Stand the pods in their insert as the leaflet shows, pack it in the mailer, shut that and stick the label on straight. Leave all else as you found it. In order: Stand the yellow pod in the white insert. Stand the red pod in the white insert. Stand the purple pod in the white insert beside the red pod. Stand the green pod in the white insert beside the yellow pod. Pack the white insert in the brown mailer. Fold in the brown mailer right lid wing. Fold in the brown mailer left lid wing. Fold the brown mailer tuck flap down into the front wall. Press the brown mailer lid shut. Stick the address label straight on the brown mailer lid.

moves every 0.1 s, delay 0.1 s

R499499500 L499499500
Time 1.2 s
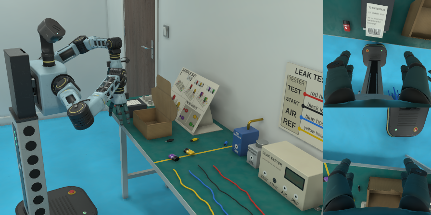C521 R450673665500600500449500586112t519434631i519566631m481566631r481434631e416645602 L438652749500600500551500414112t519566631i519434631m481434631r481566631e382609800

hold
hold
L498500501
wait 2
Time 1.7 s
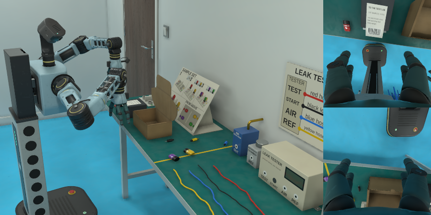C521 R450673665500600500449500586112t519434631i519566631m481566631r481434631e416645602 L438652749500600500551500414112t519566631i519434631m481434631r481566631e382609800

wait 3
R500499500500500499500 Lt500499500i500501500m500501500r500499500
R508497499502500495500 Lt500495500i500505500m500505500r500495500
R519494498504500490500e497508500
R535490496507500482500e493513499 Lt500495500i500505500m500505500r500495500
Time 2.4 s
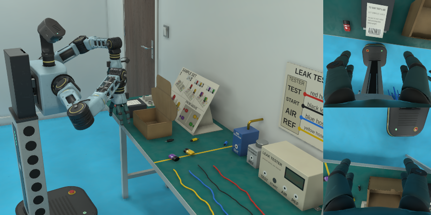C521 R452673664502600501449500586112t519434631i519566631m481566631r481434631e416646602 L438652749500600500551500414110t519563631i519437631m481437631r481563631e382609800

R548487494509500475500 Lt500495500i500505500m500505500r500495500
R551486493511500471500 Lt500495500i500505500m500505500r500495500
R546487493511500470500 Lt500495500i500504500m500504500r500496500
R532490494510500474500 Lt500496500i500504500m500504500r500496500
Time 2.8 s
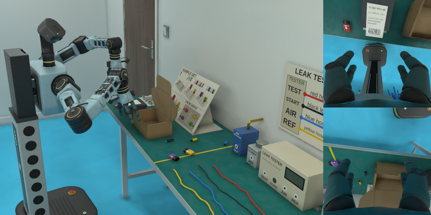C521 R468669663528595511450505586112t519434631i519566631m481566631r481434631e411652601 L438652749500600500551500414097t519556631i519443631m481443631r481557631e382609800

R520493496507500480500 Lt500496500i500504500m500504500r500496500
R510496498504501488500 Lt500496500i500504500m500504500r500496500
Lt500496500i500504500m500504500r500496500
Lt500496500i500504500m500504500r500496500
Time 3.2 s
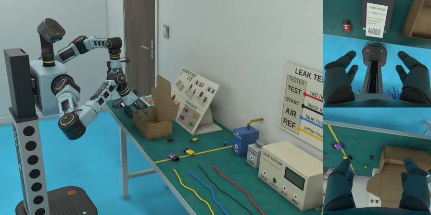C521 R475667661547586518451508587112t519434631i519566631m481566631r481434631e406657601 L437652749500600500551500414088t519551631i519447631m481447631r481553631e382609800

R499499501500500499500 Lt500495500i500504500m500504500r500496500
Lt500495500i500504500m500504500r500496500
R498499500 Lt500495499i500504500m500504500r500496500
Lt500495496i500504500m500504500r500496500
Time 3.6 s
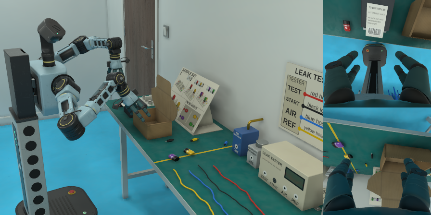C521 R476667662548586518452509587112t519434631i519566631m481566631r481434631e406657601 L438652749500600500551500414077t519545631i519452631m481452631r481548631e382609800

Lt500495491i500504498m500504498r500496498
L497499500t500496490i500504496m500504496r500495496
Lt500495491i500505492m500505492r500495492
Lt500494493i500505491m500505491r500495491
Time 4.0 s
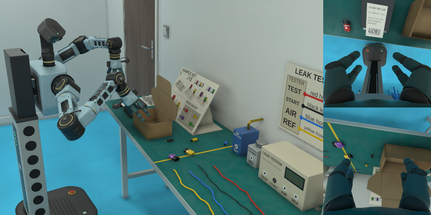C521 R476667661548586518452509587112t519434631i519566631m481566631r481434631e406657601 L437652749500600500551500414066t519539622i519457629m481457629r481543629e381609800

Lt500493494i500505491m500505491r500495491
Lt500493495i500506493m500506493r500494493
Lt500494496i500507494m500507494r500493494
Lt500496496i500507494m500507494r500493494
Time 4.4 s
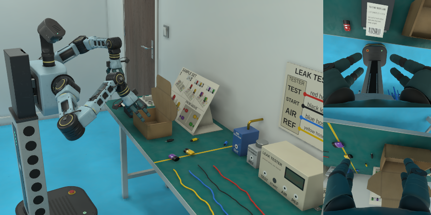C521 R475667661548586518452509587112t519434631i519566631m481566631r481434631e406657601 L437652749500600500551500414050t519530614i519464619m481464619r481536619e381609800

Lt500497497i500506494m500506494r500494494
Lt500498497i500505495m500505495r500495495 B500498500
Lt500497498i500504496m500504496r500496496 B501494499
Lt500496498i500503497m500503497 B502489499
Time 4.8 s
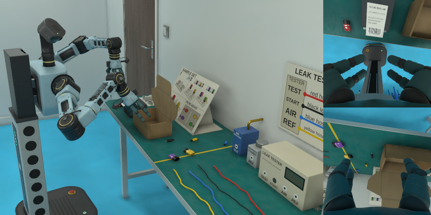C521 R476667661549586518452509587112t519434631i519566631m481566631r481434631e406657600 L437652749500600500551500414037t519526610i519472612m481472612r481528612e382609800

Lt500495500i500503498m500503498r500497498 B503483498
Lt500495500i500503498m500503498r500497498 B504476497
Lt500495500i500504499m500504499r500496499 B505470496
Lt500495500i500504499m500504499r500496499 B506465496
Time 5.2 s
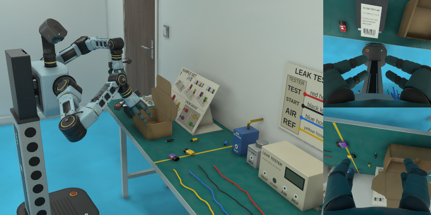C521 R480667654549586518452509587112t519434631i519566631m481566631r481434631e411657592 L443652742500600500550500414028t519520609i519475609m481475609r481525610e389609792

Lt500495500i500505500m500505500r500495500 B507460496
Lt500495500i500505500m500505500r500495500 B508455495
Lt500495500i500505500m500505500r500495500 B508451494
Lt500495500i500505500m500505500r500495500 B509447493
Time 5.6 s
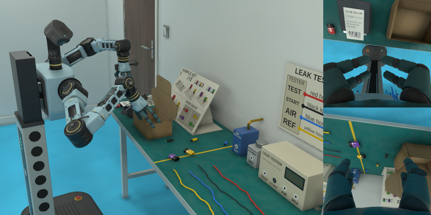C521 R491667639549586517453509588112t519434631i519566631m481566631r481434631e421657577 L454652728500600500549500413016t519514609i519481609m481481609r481519609e402609778

L499499500t500495500i500505500m500505500r500495500 B509443493
Lt500495500i500505500m500505500r500495500 B510439493
Lt500495500i500505500m500505500r500495500 B510437493
Lt500496500i500505500m500505500r500495500 B511435493
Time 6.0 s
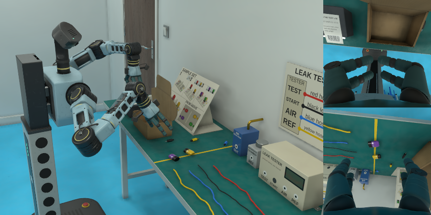C521 R505667618549586516455509589112t519434631i519566631m481566631r481434631e434657557 L470652707500600500547500412004t519507609i519487609m481487609r481513609e419609757

Li500505500m500505500r500495500 B511433492
Li500505500m500505500r500495500 B511431492
Li500505500m500505500r500495500 B512430492
Lt500499499i500501499m500501499r500499499 B512430492
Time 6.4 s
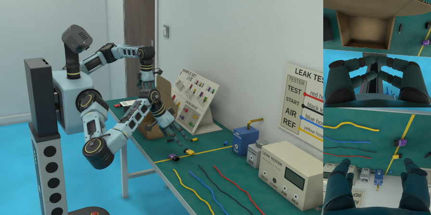C521 R521667592549586515457509590112t519434631i519566631m481566631r481434631e449657533 L488652682500600500545500411000t519505609i519491610m481492609r481508609e438609734

Lt500498498i500503497m500502498r500498498 B512430492
B511431492
Lt500498499i500503498 B511433492
B510435492
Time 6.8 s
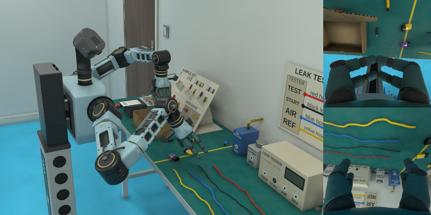C521 R537667566550586514459509591112t519434631i519566631m481566631r481434631e464657508 L506652657500600500543500410000t519504609i519492609m481493608r481507609e457609709

B510437492
B510439493
Li500502498 B510443493
Lt500499499 B509447494
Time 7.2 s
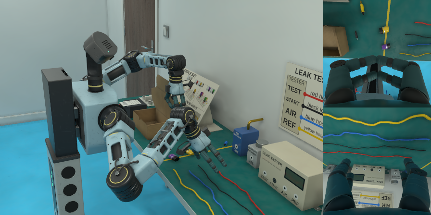C521 R550667541550586513461509592112t519434631i519566631m481566631r481434631e476657486 L522652633500600500541500409000t519504609i519492609m481493608r481507608e473609687

B508451494
B507455495
B507460495
B506466496
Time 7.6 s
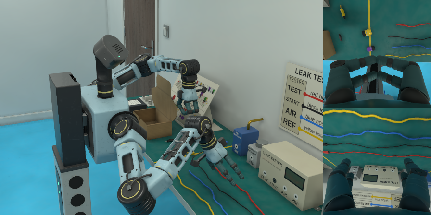C521 R560667523550586512463509592112t519434631i519566631m481566631r481434631e485657469 L533652615500600500540500408000t519504609i519492609m481493608r481507608e485609671

B505471497
B504477498
B503482498
Li500502498 B502489498
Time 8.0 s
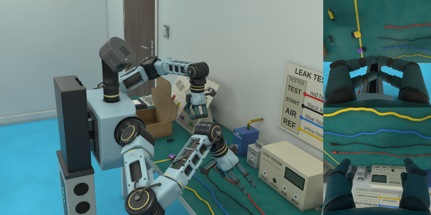C521 R566667512550586512463509593112t519434631i519566631m481566631r481434631e489657460 L540652604500600500539500408000t519504609i519492609m481493608r481507608e492609662

Lt500500499 B501495499
Li500501499
hold
hold
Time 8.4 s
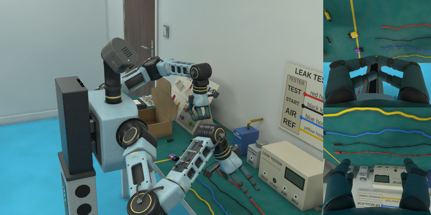C521 R567667510550586512464509593112t519434631i519566631m481566631r481434631e490657459 L541652603500600500539500408000t519505608i519492609m481493608r481507608e492609661

hold
L498502499502494501500
L497505500504488501500i500502499
L496510502507477502500t500499500
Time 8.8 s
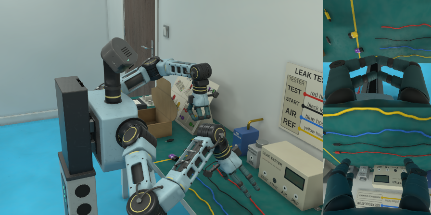C521 R567667510550586512464509593112t519434631i519566631m481566631r481434631e490657459 L541652602499600501542501409000t519505608i519492609m481493608r481507608e493609660

L495514503510469502500
L495519506513462502500
L495523509514459501500
L496526514515457500500
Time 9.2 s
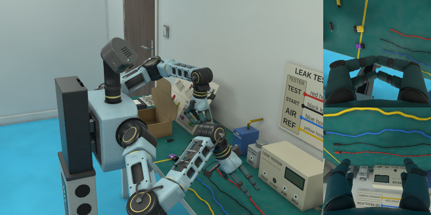C521 R567667510550586512464509593112t519434631i519566631m481566631r481434631e490657459 L540657604494599512571512430000t519505609i519492609m481493608r481507608e494608656

L496527517515457499500
L497528521515456498500
L498529524515456497500
L499531528516456496500
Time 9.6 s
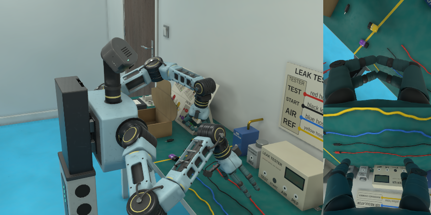C521 R567667510550586512464509593112t519434631i519566631m481566631r481434631e490657459 L539667610486596524595520476000t519505609i519492609m481493608r481507608e495609654

L500533530516457495500
L502535533516458494500
L503536535516459494500e504510499
L503537535515462494500t500498499
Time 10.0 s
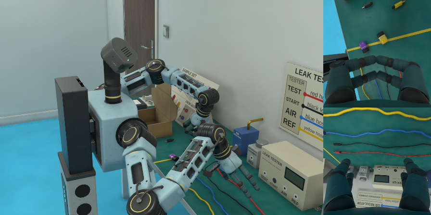C521 R567667510550586512464509593112t519434631i519566631m481566631r481434631e490657459 L539678620477592532595514529000t519505609i519492609m481493608r481507608e497612654

L503536531514467494500
L502532523510477495500
L501527514506486497500t500499499
L500517507
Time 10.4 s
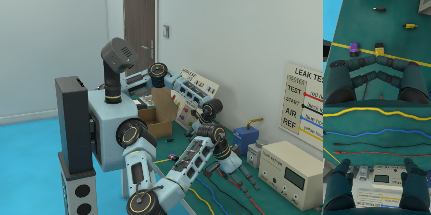C521 R567667510550586512464509593112t519434631i519566631m481566631r481434631e490657459 L541690630470588536579502562000t519504609i519492609m481493608r481507608e499617653

L499508503501498499500
hold
hold
hold
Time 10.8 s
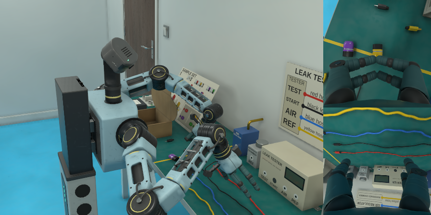C521 R567667510550586512464509593112t519434631i519566631m481566631r481434631e490657459 L541693631469588536576500564000t519505608i519492609m481493608r481507608e499618653

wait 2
Lt500510510i500504502
Li500498504
Lt500509509i500498504
Lt500508508i500496505
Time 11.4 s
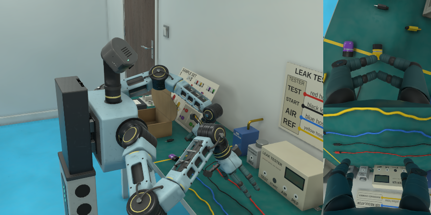C521 R567667510550586512464509593112t519434631i519566631m481566631r481434631e490657459 L541693631470588536577500564006t519514618i519491612m481493608r481507608e499618653

Lt500507507i500497504
Lt500508507i500497504
Lt500509506i500497504
Lt500509505i500497504
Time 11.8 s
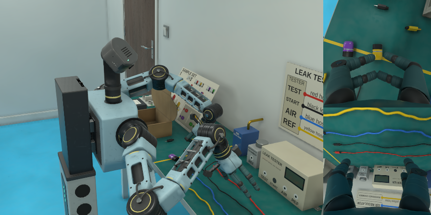C521 R567667510550586512464509593112t519434631i519566631m481566631r481434631e490657459 L541693631470588536577500564020t519524628i519488617m481493608r481507608e499618653

Lt500507503i500497504
Lt500504502i500496504
Li500496504
Li500496503
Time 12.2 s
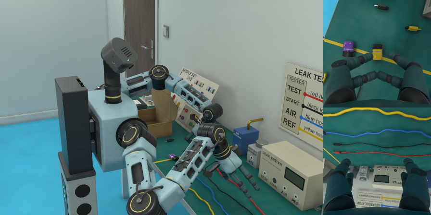C521 R567667510550586512464509593112t519434631i519566631m481566631r481434631e490657459 L541693631470588536577500564032t519531631i519483622m481493608r481507608e499618653

Li500496503
Li500496503
L499504500i500496503
L499511499i500496503
L499519499i500496503
